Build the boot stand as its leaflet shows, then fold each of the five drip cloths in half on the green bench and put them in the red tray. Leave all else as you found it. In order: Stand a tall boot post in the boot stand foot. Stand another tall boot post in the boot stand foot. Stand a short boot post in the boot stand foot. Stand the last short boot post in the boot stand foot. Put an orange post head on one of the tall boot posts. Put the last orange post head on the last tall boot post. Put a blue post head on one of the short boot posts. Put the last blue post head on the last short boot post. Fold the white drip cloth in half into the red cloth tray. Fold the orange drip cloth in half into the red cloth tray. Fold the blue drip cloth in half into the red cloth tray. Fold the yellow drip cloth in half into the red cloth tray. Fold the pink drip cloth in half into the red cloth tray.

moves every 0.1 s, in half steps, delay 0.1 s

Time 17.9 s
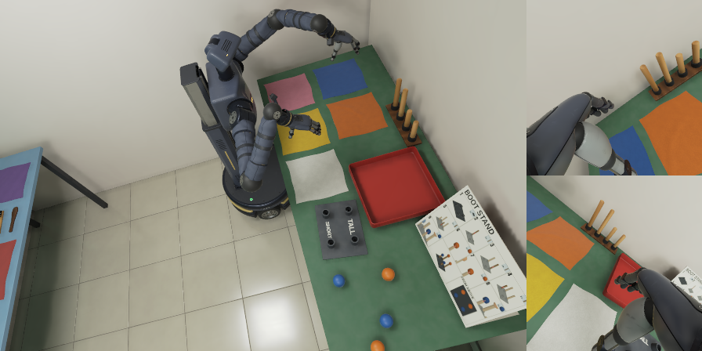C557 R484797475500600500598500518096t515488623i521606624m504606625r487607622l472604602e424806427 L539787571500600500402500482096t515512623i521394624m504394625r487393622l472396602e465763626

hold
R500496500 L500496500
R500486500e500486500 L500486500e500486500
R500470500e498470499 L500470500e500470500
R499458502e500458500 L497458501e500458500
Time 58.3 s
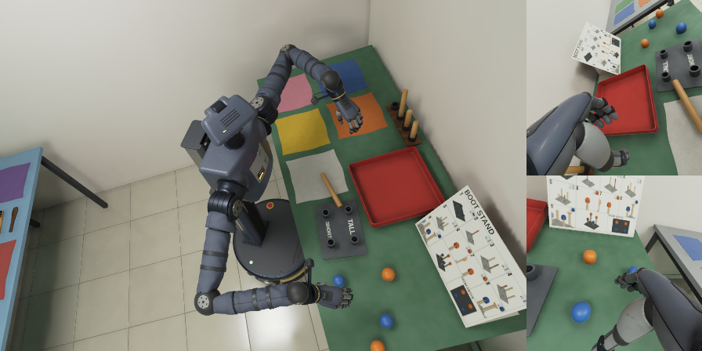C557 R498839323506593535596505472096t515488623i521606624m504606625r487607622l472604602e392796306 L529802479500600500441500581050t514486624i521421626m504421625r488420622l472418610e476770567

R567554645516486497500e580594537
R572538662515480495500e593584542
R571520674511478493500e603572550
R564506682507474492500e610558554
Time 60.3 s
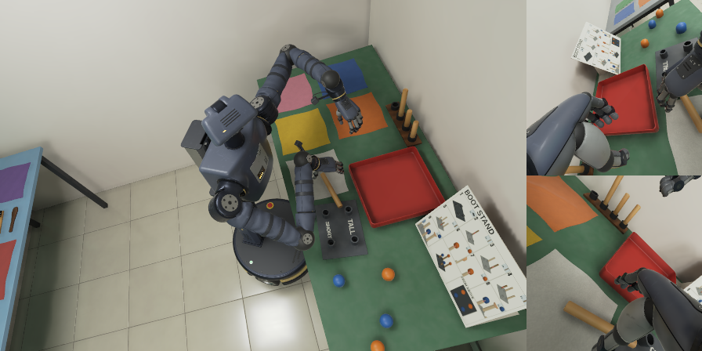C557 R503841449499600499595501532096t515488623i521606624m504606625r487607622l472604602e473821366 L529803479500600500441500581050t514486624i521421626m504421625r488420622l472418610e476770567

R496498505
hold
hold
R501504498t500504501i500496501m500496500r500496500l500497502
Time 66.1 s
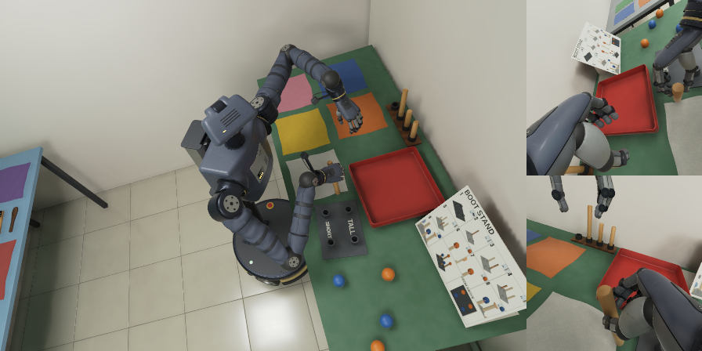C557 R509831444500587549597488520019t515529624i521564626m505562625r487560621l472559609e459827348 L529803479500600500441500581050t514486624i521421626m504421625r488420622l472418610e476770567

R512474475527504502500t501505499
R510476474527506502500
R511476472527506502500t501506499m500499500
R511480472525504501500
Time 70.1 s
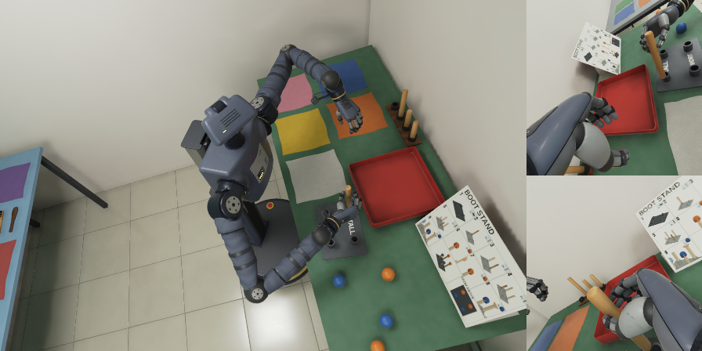C557 R522820408512524596599495489018t515529624i521563626m504562625r487561621l472558609e427819319 L529802479500600500441500581050t514486624i521421626m504421625r488420622l472418610e476770567

R499500497492500503500
R501500498495500502500t502515496m500495498r500499500
hold
hold
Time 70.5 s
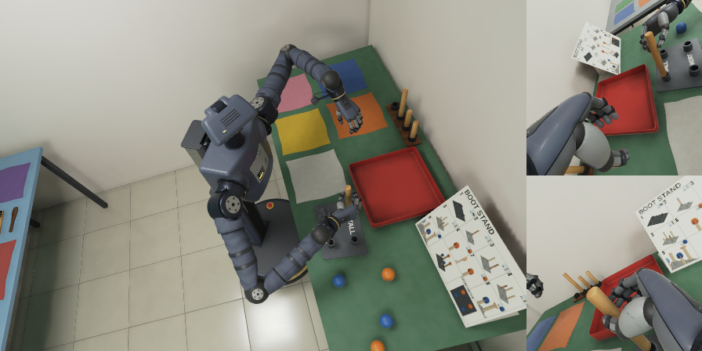C557 R522821408511529595599497489018t515529625i521563626m504562625r487560621l472558609e428818318 L529803479500600500441500581050t514486624i521421626m504421625r488420622l472418610e476770567

Rt502513496i499492498
hold
hold
R500500500498500499500
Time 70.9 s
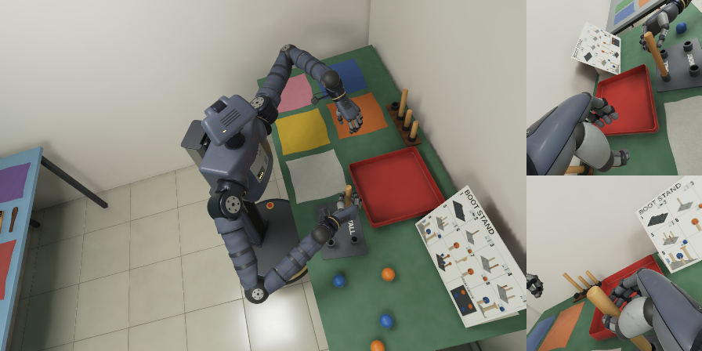C557 R522821408511529595599497489018t515529624i521563626m504562625r487560621l472558609e428818318 L529803479500600500441500581050t514486624i521421626m504421625r488420622l472418610e476770567

R499500502497500501500
R497500501497500501500
R498502499495500502500
R498504499
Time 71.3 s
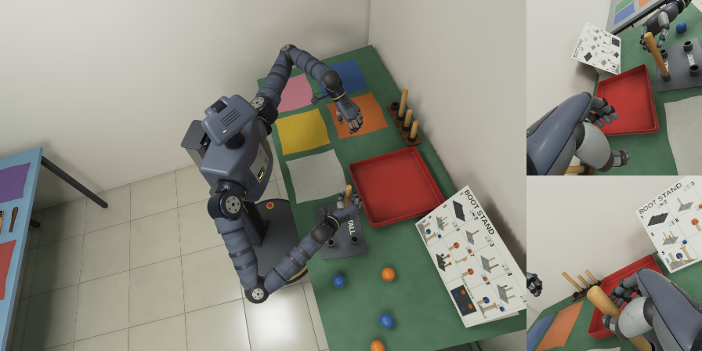C557 R522821408511530595599497489018t515529624i520563626m504562625r487560621l472558609e428818318 L529803479500600500441500581050t514486624i521421626m504421625r488420622l472418610e476770567

R500502500497500501500
hold
Rt500513497i500491497
R498498499
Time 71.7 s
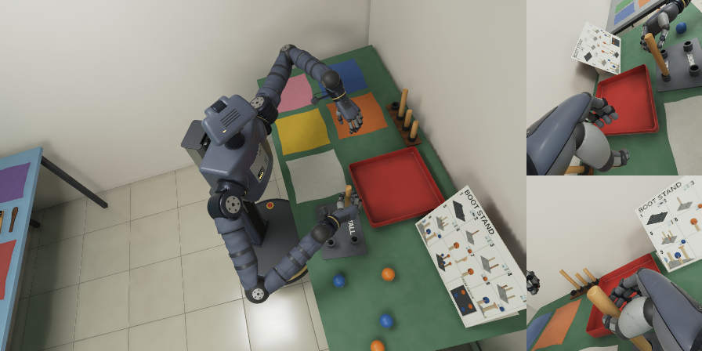C557 R522822408511533594599498489018t515529624i520563626m504562625r487560621l472558609e428818318 L529803479500600500441500581050t514486624i521421626m504421625r488420622l472418610e476770567

hold
hold
R500500500501500498500
R501502498
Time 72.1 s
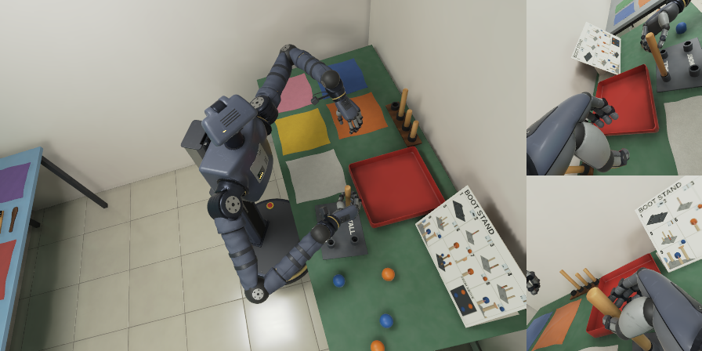C557 R522821408511532594599498489018t514529625i521562626m504562625r487560621l472558609e428818318 L529803479500600500441500581050t514486624i521421626m504421625r488420622l472418610e476770567

R501502498501500498500t502512497i500493498
R501500498500500496500
R500502500
R500504500
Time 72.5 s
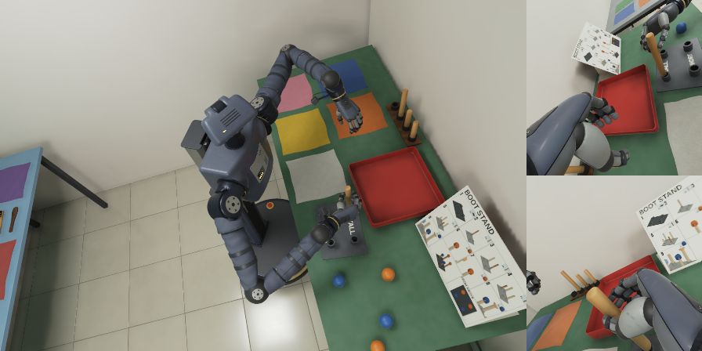C557 R522822408512532594599495489018t515529625i521562626m504562625r487560621l472558609e428818318 L529803479500600500441500581050t514486624i521421626m504421625r488420622l472418610e476770567

R500506500
R498508499
R498512499
R500514500
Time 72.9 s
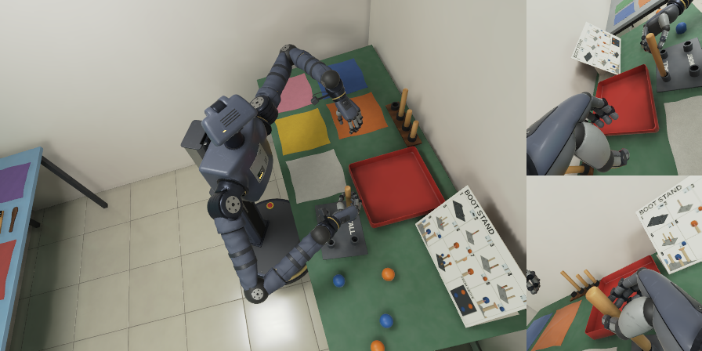C557 R522822408512532594599495489018t516529625i521562626m504562625r487560621l472558609e428818318 L529803479500600500441500581050t514486624i521421626m504421625r488420622l472418610e476770567

R500516500 L500500500
R500516500t498513497i499493498
R500516500
R500512500t499496501i500503501m500503502r500502501l500506500
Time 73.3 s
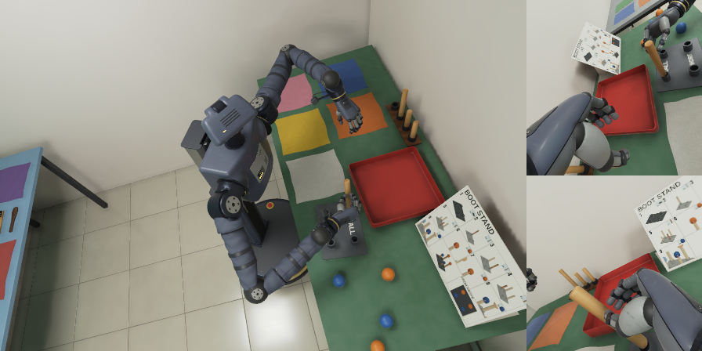C557 R522826407512532594599495489004t515539622i521557624m504558623r487560621l472558609e427819318 L529803479500600500441500581050t514486624i521421626m504421625r488420622l472418610e476770567

R500512500
R500510500t500493502
hold
hold
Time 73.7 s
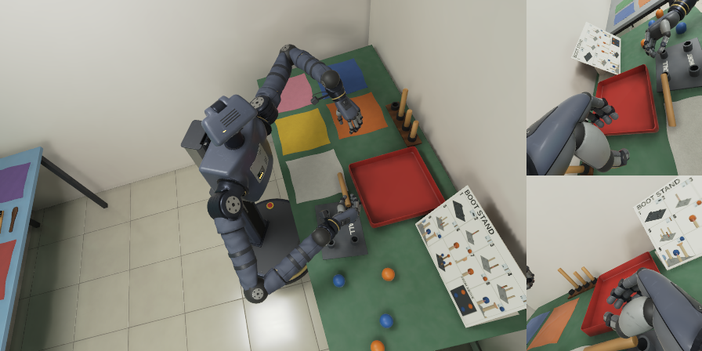C557 R522828408512532594599495489013t515533624i521561625m504561625r487562622l472564609e427819318 L529802479500600500441500581050t514486624i521421626m504421625r488420622l472418610e476770567

hold
Rt500497501i500504501m500501500
Rt500487502i501517503m500510502r501495497l501498499
Rt500471502i502530502m501523503r502480480l505485492
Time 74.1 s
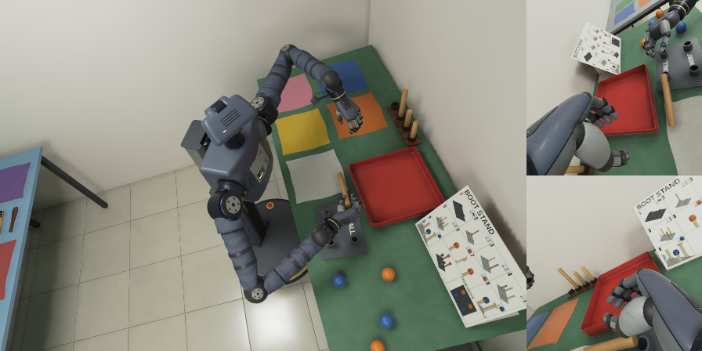C557 R522828408512532594599495489016t515531625i521563626m504562626r487562622l472564609e427819318 L529803479500600500441500581050t514486624i521421626m504421625r488420622l472418610e476770567

Rt501466500i502534500m502537501r503476458l508474473
Rt500468497i502529496m502535498r502484454l506478460
Rt500480496r500498468l502491461
Rm501510498r500504486
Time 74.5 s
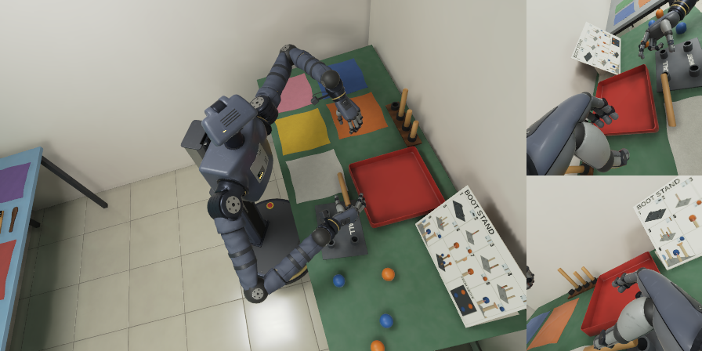C557 R522828408512532594599495489084t515498626i523598627m505596628r490537583l479539584e427819318 L529803479500600500441500581050t514486624i521421626m504421625r488420622l472418610e476770567

Rr500502494l500501493
Rl500500498
Rr500500498l500500498
Rr500500498l500500498
Rr500500499
hold
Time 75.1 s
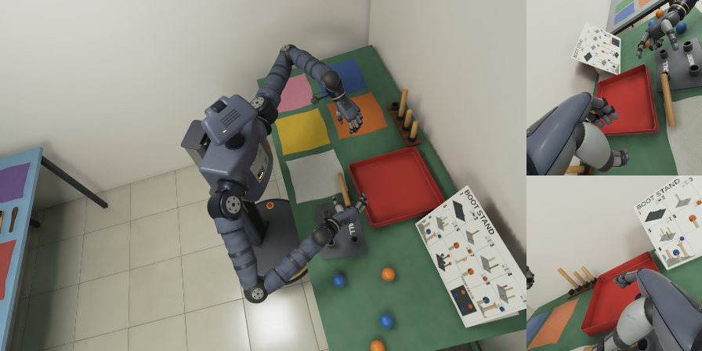C557 R522828408512532594599495489096t515488623i524605624m506606626r490540566l479539560e427819318 L529803479500600500441500581050t514486624i521421626m504421625r488420622l472418610e476770567

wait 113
R499500504498500499500t500509501i500493501m500496499
R498502506494500500500t500517501i500485501m500489499
R498502510490500498500t500516501i500486501m500489500
R497502514485500499500t500514500i500488500m500487500
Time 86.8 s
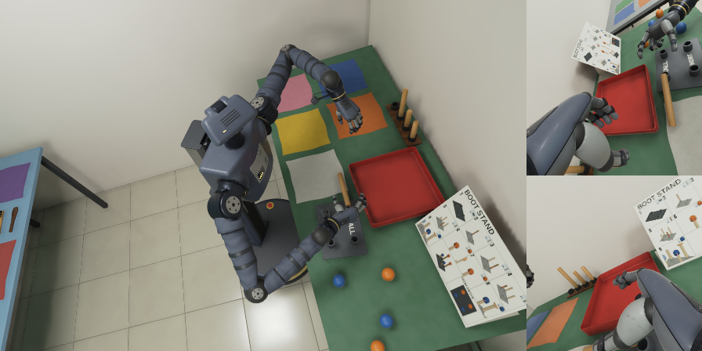C557 R522828408512534593599495489088t515496624i524598625m506601625r490540566l479539560e427820319 L529803479500600500441500581050t514486624i521421626m504421625r488420622l472418610e476770567

R496504518482500497500t500514500i500489500m500487500
R495506519478500496500t500507500i500489500m500488500
R495506524474500496500t500507500i500490500m500488500
R496504526471500498500t500504500i500495500m500495500
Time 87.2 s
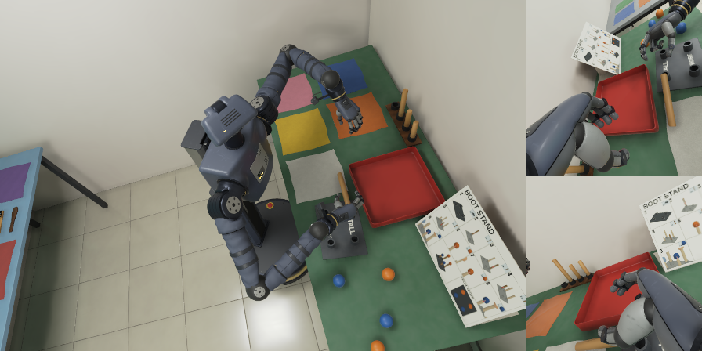C557 R521830411513546588599491490055t515513624i524582626m506585625r490540566l479539560e428823322 L529803479500600500441500581050t514486624i521421626m504421625r488420622l472418610e476770567

R496506528471500498500t500503500i500497500m500495500
R494506528470500495500i500498500m500499500
R493508529470500495500t501508499i500494499m500495499r500500498l500501498
R493506529470500495500t500503500i500498500m500498500r500500499l500500499
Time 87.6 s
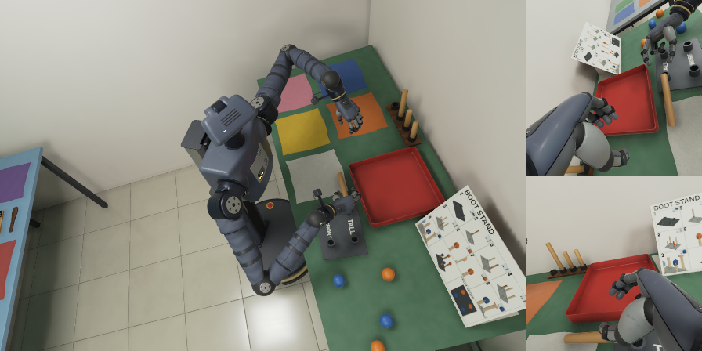C557 R520831417514563576599487493046t515516624i524577626m506578625r490540566l479539560e433826327 L529803479500600500441500581050t514486624i521421626m504421625r488420622l472418610e476770567

R493506529470500495500t501509499i500496499m500495499r500500498l500501498
R496508528469500497500t500497501i500503501m500501501r500500501l500500501
R495508530469500497500i500503500
R493508529470500495500
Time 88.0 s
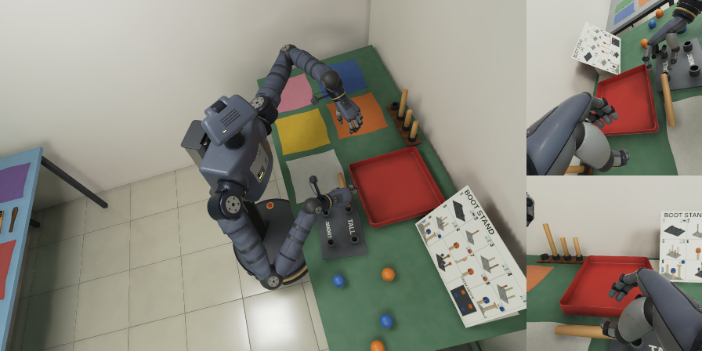C557 R519833421516576563598483495036t516523624i524573625m506574625r490540565l478539558e441828333 L529803479500600500441500581050t514486624i521421626m504421625r488420622l472418610e476770567

R493508529472500496500
R493508529471500498500t500499500e547496535
R495508530469500497500e548494537
R495508530470502495500e546494541
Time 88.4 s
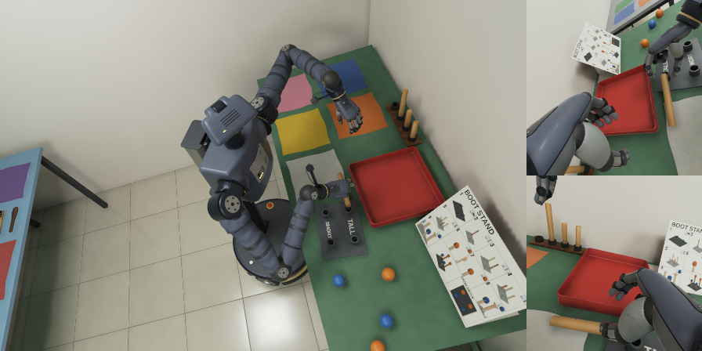C557 R518836427519587545598479499043t515518625i524576625m506576626r490540566l478539560e450829340 L529803479500600500441500581050t514486624i521421626m504421625r488420622l472418610e476770567

R493510529470500495500e543494544
R493510529469500497500
R493508529469500497500
R494508532470500495500
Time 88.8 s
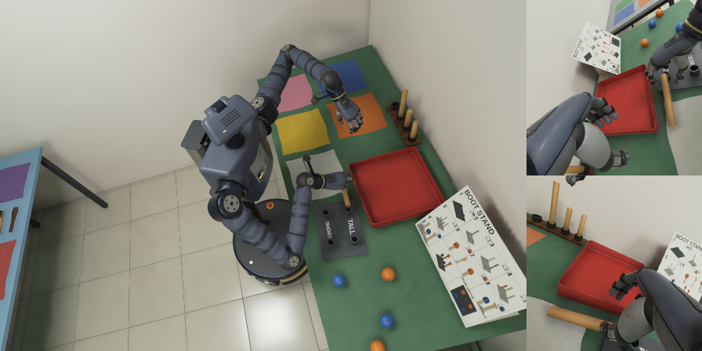C557 R516838433522595521597476505044t515518625i524577625m506576626r490540566l478539560e459828349 L529803479500600500441500581050t514486624i521421626m504421625r488420622l472418610e476770567

R494510532470500495500
R493510529471500498500
R495510526474500496500
R496508522476500495500
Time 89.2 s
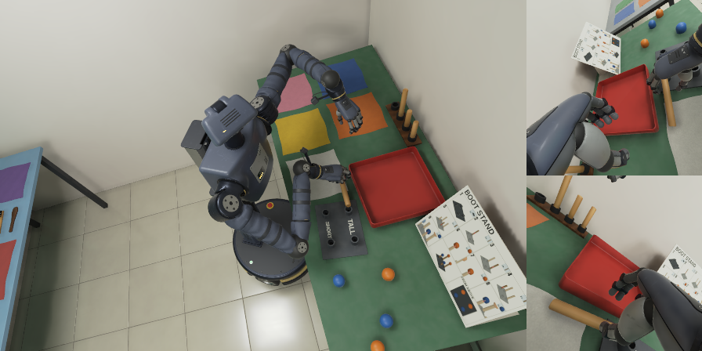C557 R515840439525597500596475510044t515518625i524577625m506576626r490540566l478539560e467826361 L529803479500600500441500581050t514486624i521421626m504421625r488420622l472418610e476770567

R495508519480500497500
R496506516484500498500
R498504512489500500500
R499502508492500499500
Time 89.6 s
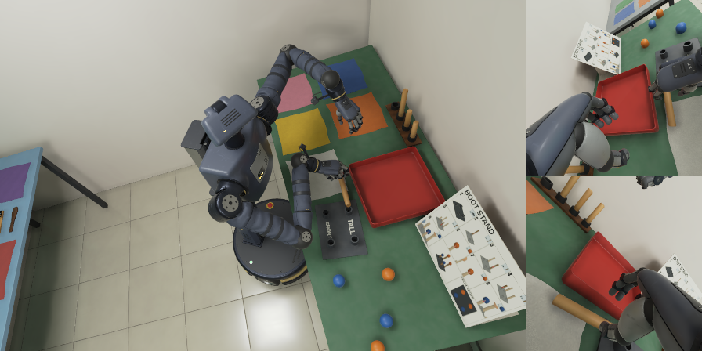C557 R514842443528595485596474514044t515518625i524577625m506576626r490540566l478539560e471824369 L529803479500600500441500581050t514486624i521421626m504421625r488420622l472418610e476770567

R499502504
hold
hold
hold
R501504498
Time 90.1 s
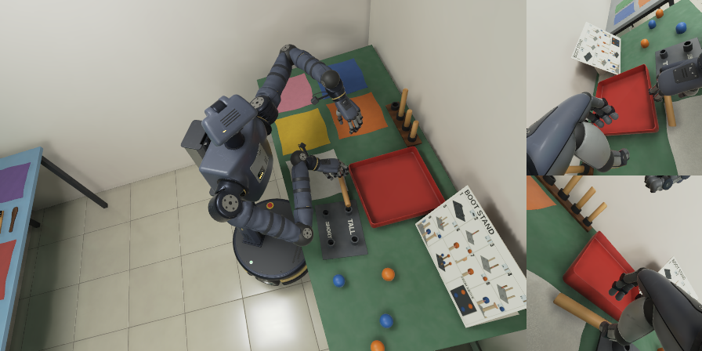C557 R514842444528594481596474515044t515518625i524577625m506576626r490540566l478539560e472824371 L529803479500600500441500581050t514486624i521421626m504421625r488420622l472418610e476770567

R503510497e500498494
R504518495e499500491
R505524493e495504490
R507530494e490508488
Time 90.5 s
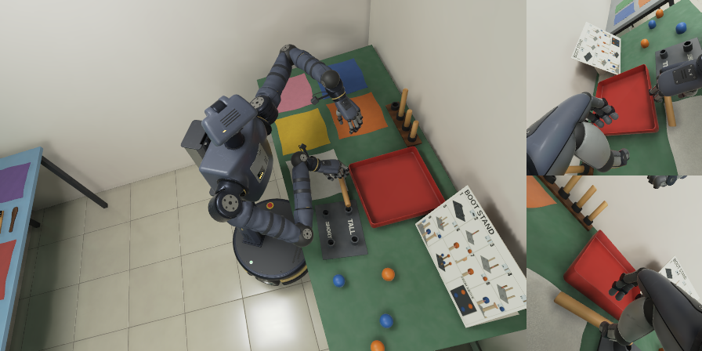C557 R515844443528594481596475515044t515518625i524577625m506576626r490540566l478539560e471824370 L529803479500600500441500581050t514486624i521421626m504421625r488420622l472418610e476770567

R509534493502500501500
R509536493
R510536491
R510536491
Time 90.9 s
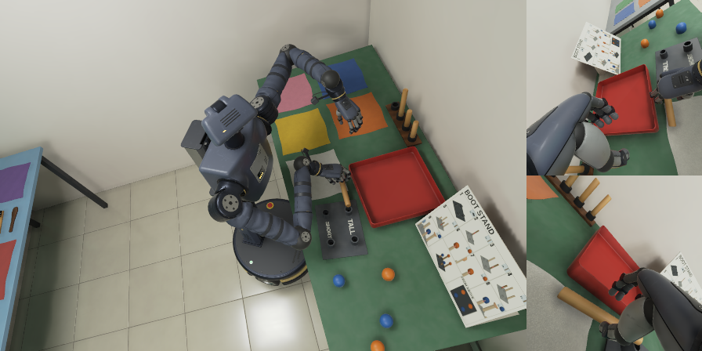C557 R517852442528594482596475515044t515518625i524577625m506576626r490540566l478539560e469826367 L529803479500600500441500581050t514486624i521421626m504421625r488420622l472418610e476770567

R510536491
R507530494
R506526496
R506520496
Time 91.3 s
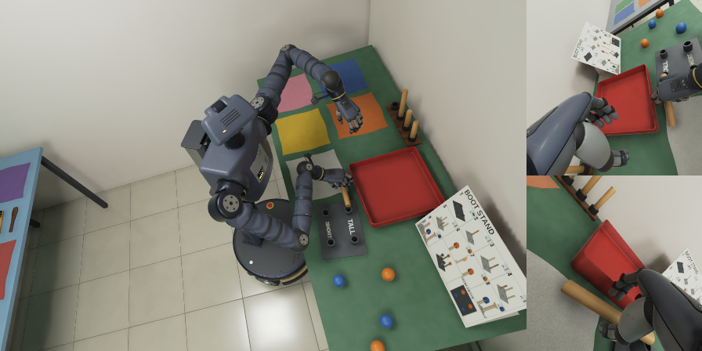C557 R518858440528594482596475515044t515518625i524577625m506576626r490540566l478539560e467828366 L529803479500600500441500581050t514486624i521421626m504421625r488420622l472418610e476770567

R503514497
Re504496495
R501502498
hold
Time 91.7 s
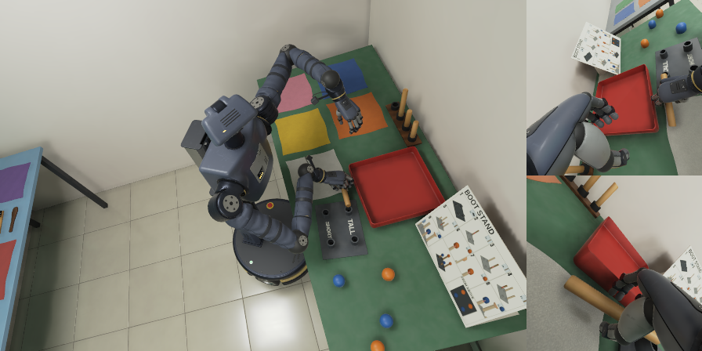C557 R519862440528594482596475515044t515518625i524577625m506576626r490540566l478539560e466828365 L529803479500600500441500581050t514486624i521421626m504421625r488420622l472418610e476770567

R500500500
Rt500505500i500496500m500495500
Ri500495500
Rt500505500m500494500
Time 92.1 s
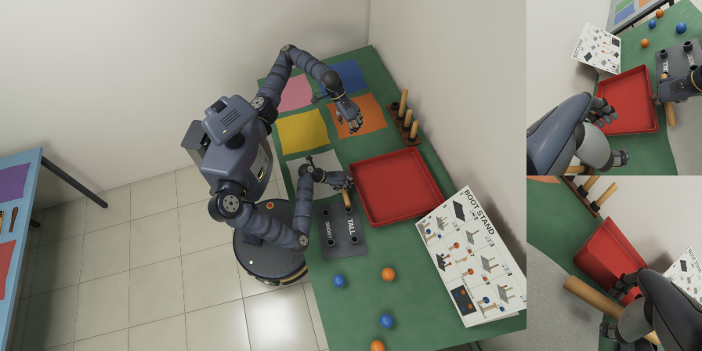C557 R520862439528594482596475515040t515520625i524575625m506574626r490540566l478539560e466828365 L529803479500600500441500581050t514486624i521421626m504421625r488420622l472418610e476770567

Rt500505500i500496500m500494500
Rt500505500i500496500m500494500
Rt500505500i500496500m500494500
Rt500505500i500496500m500494500
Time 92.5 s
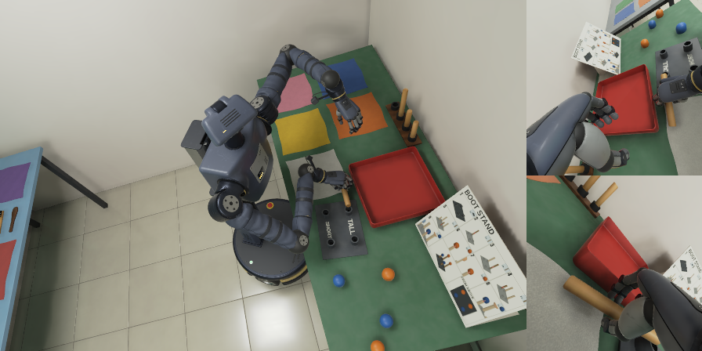C557 R520862439528594482596475515027t515526625i524569625m506567626r490540566l478539560e466828365 L529803479500600500441500581050t514486624i521421626m504421625r488420622l472418610e476770567

Rt500505500i500496500m500494500
Rt499502499i500496500m500499499
Rt500500499i500496500
Ri500495500
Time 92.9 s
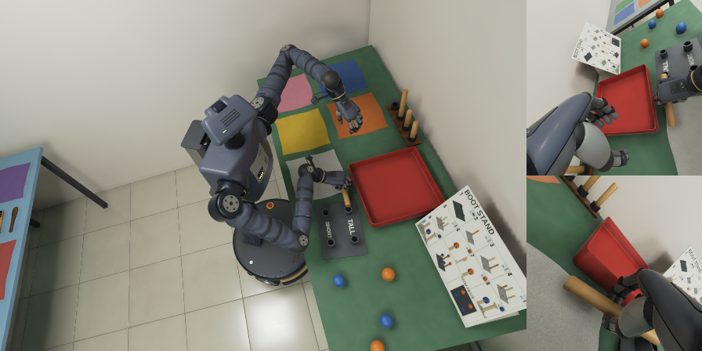C557 R520862439528594482596475515021t515528625i524565625m506564626r490540566l478539560e466828365 L529803479500600500441500581050t514486624i521421626m504421625r488420622l472418610e476770567

Ri500499500
Rt500508498i500499499m500497499r500500499l501500499
Rt501514497i499496498m500494498r500500497l501500497
Rt501517496i499494498m500492498
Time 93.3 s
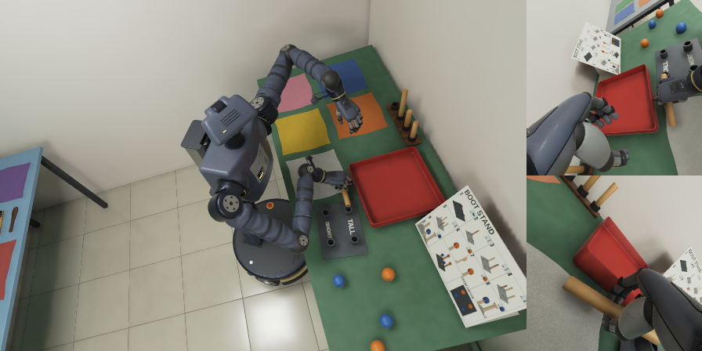C557 R520862439528594482596475515020t515528624i524564625m506564625r490540565l479539559e466828365 L529803479500600500441500581050t514486624i521421626m504421625r488420622l472418610e476770567

Ri499493498m499492497r500500497
Rt501514496r500500497l501500498
Rl501501498
Rm500492497r500500497l501501498
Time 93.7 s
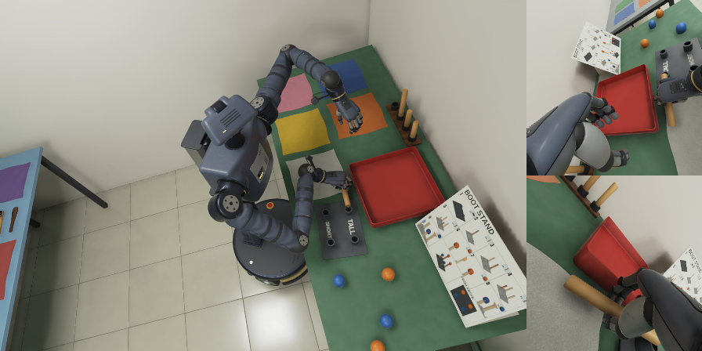C557 R520862439528594482596475515018t515530624i524564625m506563625r490540562l479539556e466828365 L529803479500600500441500581050t514486624i521421626m504421625r488420622l472418610e476770567

R500498500r500500497l500500498
R500490500
R500480500502498501500r500501497l500500498
R500472500508498501500
R499470497513500500500
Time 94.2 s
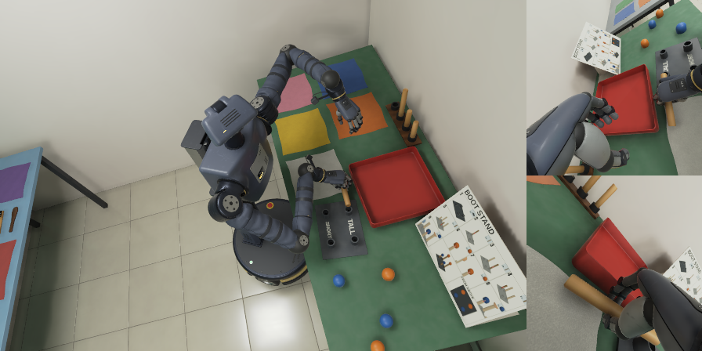C557 R519860440527595483596475515018t516530624i524564625m506563625r491540558l479540553e467827365 L529803479500600500441500581050t514486624i521421626m504421625r488420622l472418610e476770567

R499470497518500503500r499501499l500501499
R500472496523500502500
R500472494526500504500
R498472493529500502500r500501499l500501499
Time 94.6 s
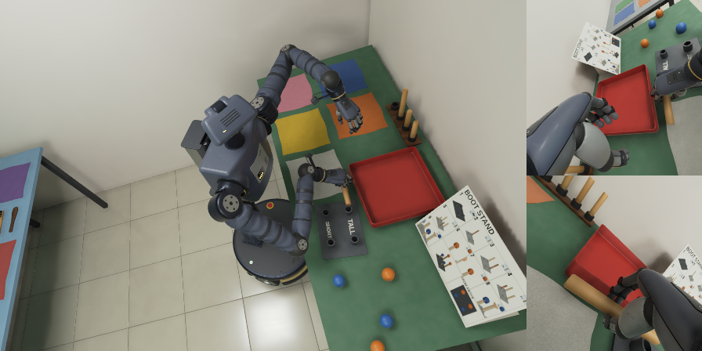C557 R519855440526596493596475513018t516530624i524564625m506563625r490541557l479541552e465827361 L529803479500600500441500581050t514486624i521421626m504421625r488420622l472418610e476770567

R499470491529500502500e483500466
R500470489529500502500e481498465
R502470490531500503500e479500466
R500474489530500505500
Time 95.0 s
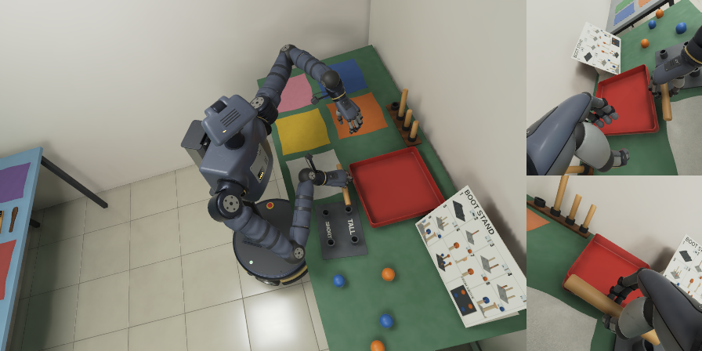C557 R519849439524596513596475507018t516530624i524564625m506563625r490542556l478542551e461828353 L529803479500600500441500581050t514486624i521421626m504421625r488420622l472418610e476770567

R499474485530498505500
R500474483529498502500
R500476483529500502500
R501478481531500503500
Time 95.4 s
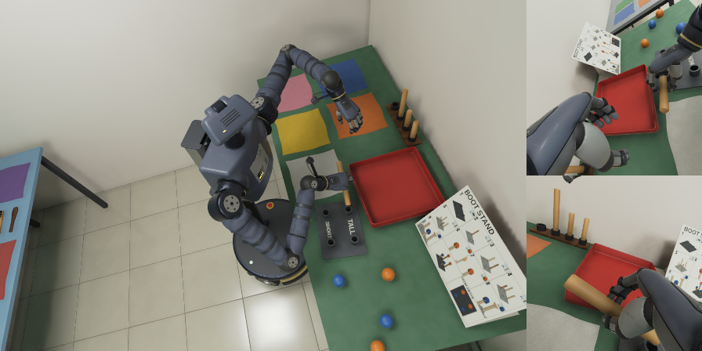C557 R519842437521591537597477502018t515530624i524564625m506563625r490542556l478542551e456828346 L529803479500600500441500581050t514486624i521421626m504421625r488420622l472418610e476770567

R501478479531500503500
R501478479531500503500
R501482479529500502500
R502484477529500502500
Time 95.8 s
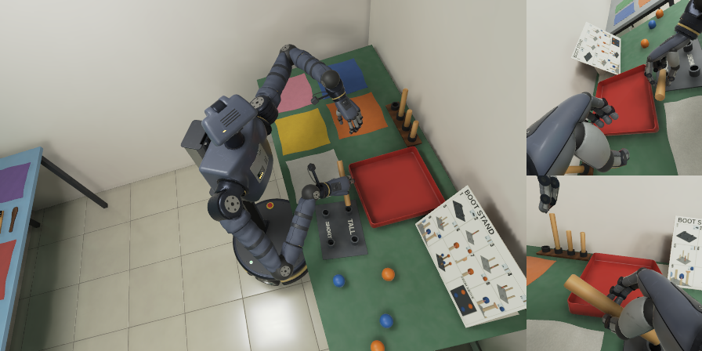C557 R520837434519582554598479497018t515530624i524564625m506563625r490542556l478542551e448829340 L529803479500600500441500581050t514486624i521421626m504421625r488420622l472418610e476770567

R503486475530500505500e468492466
R503486475530498505500
R502488473531500503500
R502492471529500502500
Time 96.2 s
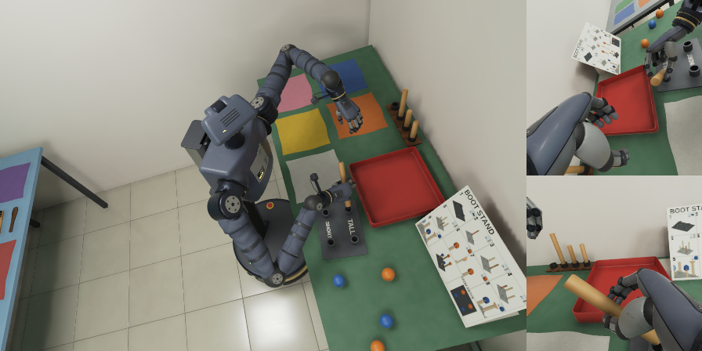C557 R520833429516567573598483493018t515530624i524564625m506563625r490542556l478542551e442828333 L529802479500600500441500581050t514486624i521421626m504421625r488420622l472418610e476770567

R502492471529500502500
R502492473531500503500
R502496471531500503500
R503498469529498502500
